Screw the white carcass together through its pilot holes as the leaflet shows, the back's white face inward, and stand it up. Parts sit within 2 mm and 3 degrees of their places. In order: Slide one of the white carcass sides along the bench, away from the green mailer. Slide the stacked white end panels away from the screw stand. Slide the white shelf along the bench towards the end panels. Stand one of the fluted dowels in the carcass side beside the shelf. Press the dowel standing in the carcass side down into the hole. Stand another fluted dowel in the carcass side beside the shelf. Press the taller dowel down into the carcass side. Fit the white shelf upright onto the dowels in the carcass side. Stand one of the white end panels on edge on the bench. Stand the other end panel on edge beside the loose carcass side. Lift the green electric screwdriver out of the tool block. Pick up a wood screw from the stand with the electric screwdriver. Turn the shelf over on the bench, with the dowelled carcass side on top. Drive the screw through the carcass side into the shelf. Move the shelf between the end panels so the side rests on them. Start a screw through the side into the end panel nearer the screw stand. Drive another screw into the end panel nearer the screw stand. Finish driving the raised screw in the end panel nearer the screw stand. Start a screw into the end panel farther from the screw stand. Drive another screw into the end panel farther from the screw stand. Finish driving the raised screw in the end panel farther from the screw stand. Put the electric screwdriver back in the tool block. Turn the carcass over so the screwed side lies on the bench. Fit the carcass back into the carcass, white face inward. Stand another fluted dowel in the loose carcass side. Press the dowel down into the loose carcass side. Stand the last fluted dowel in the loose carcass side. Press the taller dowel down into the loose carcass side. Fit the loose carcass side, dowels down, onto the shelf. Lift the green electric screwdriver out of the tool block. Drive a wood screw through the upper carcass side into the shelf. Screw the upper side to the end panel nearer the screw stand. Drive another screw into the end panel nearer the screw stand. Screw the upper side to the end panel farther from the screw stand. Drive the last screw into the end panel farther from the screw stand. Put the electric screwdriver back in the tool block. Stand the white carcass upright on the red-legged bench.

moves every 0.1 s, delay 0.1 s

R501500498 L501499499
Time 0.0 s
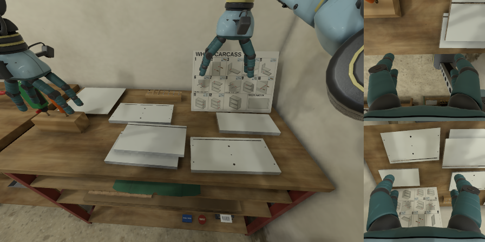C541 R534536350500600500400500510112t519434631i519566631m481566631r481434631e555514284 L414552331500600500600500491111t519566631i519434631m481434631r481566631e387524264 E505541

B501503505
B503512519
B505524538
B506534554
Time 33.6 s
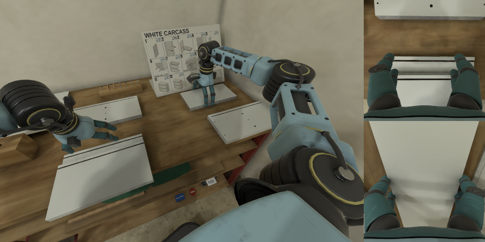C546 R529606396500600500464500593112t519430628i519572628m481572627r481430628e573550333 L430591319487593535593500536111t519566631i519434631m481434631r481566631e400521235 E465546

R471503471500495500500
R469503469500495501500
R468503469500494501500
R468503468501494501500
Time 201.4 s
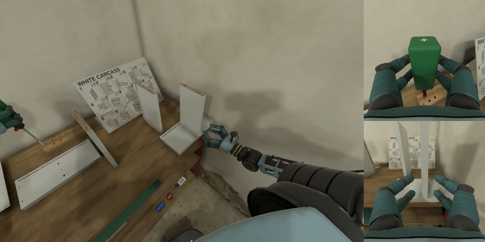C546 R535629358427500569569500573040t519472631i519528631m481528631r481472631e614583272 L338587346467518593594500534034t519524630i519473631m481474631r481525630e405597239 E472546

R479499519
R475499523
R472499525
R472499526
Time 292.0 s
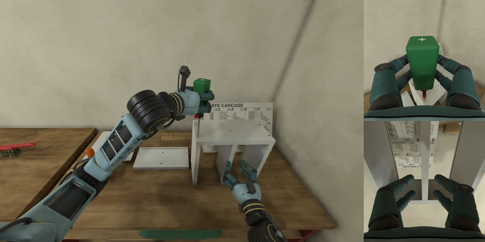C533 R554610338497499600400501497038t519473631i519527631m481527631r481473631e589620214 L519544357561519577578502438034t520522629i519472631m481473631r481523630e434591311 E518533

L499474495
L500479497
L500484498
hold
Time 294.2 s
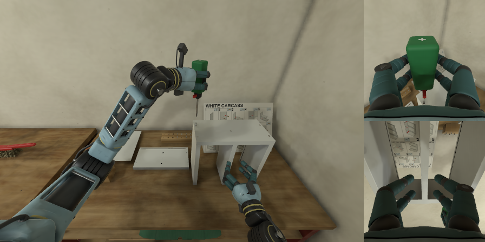C533 R554610338497499600400501497038t519473631i519527631m481527631r481473631e589620214 L518534375563518575576502435034t520522629i519472631m481473631r481523630e438583316 E518533

hold
L500503498
L500507498501500501500
L500512498
L499514498501501501500
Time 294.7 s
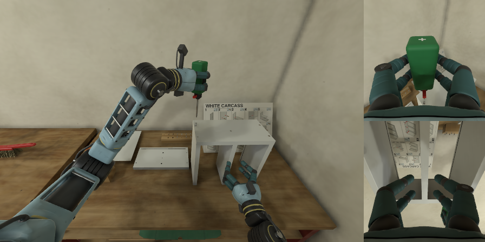C533 R554610338497499600400501497038t519473631i519527631m481527631r481473631e589620214 L519535375563518575576502435034t520522629i519472631m481473631r481523630e437584316 E518533

L499514498
L500513498
L500511499
L500509499
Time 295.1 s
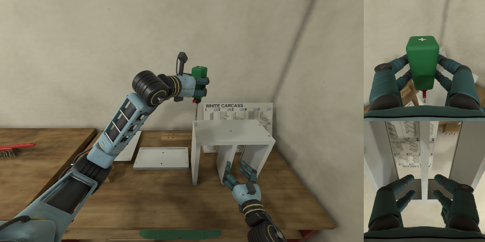C533 R554610338497499600400501497038t519473631i519527631m481527631r481473631e589620214 L518540375564518575576503435034t520522629i519472631m481473631r481523630e435586314 E518533

L500507499
L499505498
L500505499
hold
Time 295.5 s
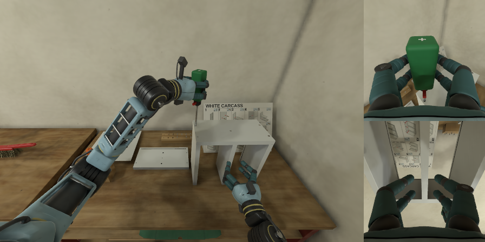C533 R554610338497498600400501497038t519473631i519527631m481527631r481473631e589620215 L519543375564518575576503435034t520522629i519472631m481473631r481523630e434588314 E518533

L500503500
hold
hold
L500505501
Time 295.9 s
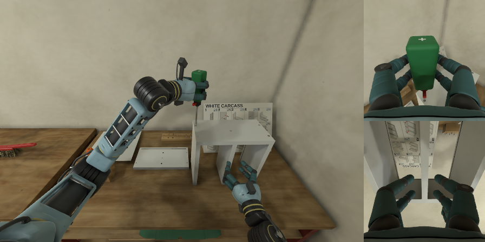C533 R554610339497498600400501497038t519473631i519527631m481527631r481473631e589620215 L519543375564517575576503435034t520522629i519472631m481473631r481523630e434588314 E518533

L500508503
L500509503
L500510503
hold
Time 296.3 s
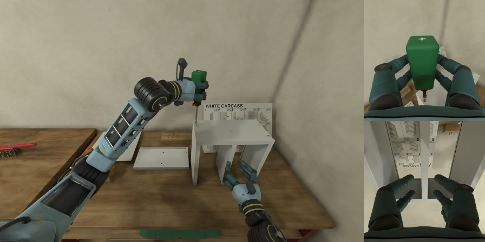C533 R554610339497498600400501497038t519473631i519527631m481527631r481473631e589620216 L519543376564517575576503435034t520522629i519471631m481473630r481523630e434589314 E518533

L501510504
L501511504
hold
L500511503
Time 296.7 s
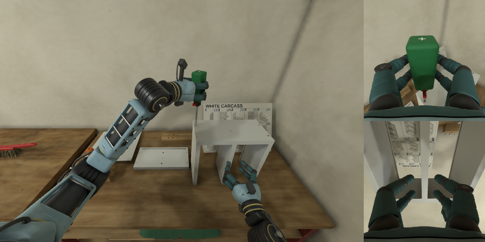C533 R554610339497498600400501497038t519473631i519527631m481527631r481473631e589620216 L519543376564516575576503435034t520522629i519471631m481473630r481523630e434589314 E518533

L500511503
hold
L500511504
L501511503
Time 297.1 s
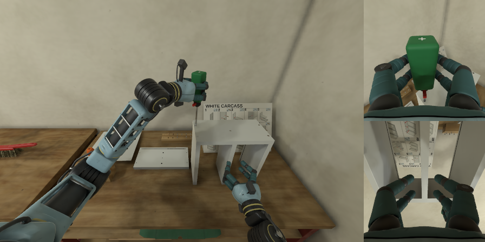C533 R554610339497498600400501497038t519473631i519527631m481527631r481473631e589620216 L519543376564516575576503435034t520522629i519471631m481473630r481524630e434589314 E518533

L501511503
L501512503
hold
hold
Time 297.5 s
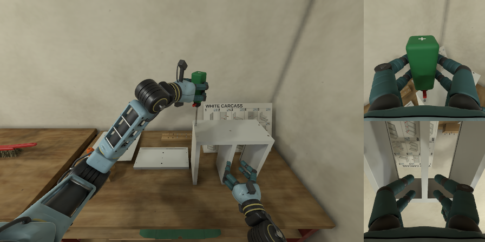C533 R554610339497498600400501497038t519473631i519527631m481527631r481473631e589620216 L519544376563516576576503435034t520522629i519471631m481473630r481524630e434589314 E518533

L500512503
hold
L500512504
L501512504
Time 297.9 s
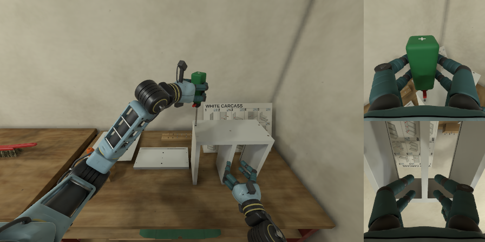C533 R554610339497498600400501497038t519473631i519527631m481527631r481473631e589620216 L518544376563516576576503435034t520522629i519471631m481473630r481524630e434589314 E518533

L501512504
hold
L501512503
L501512503
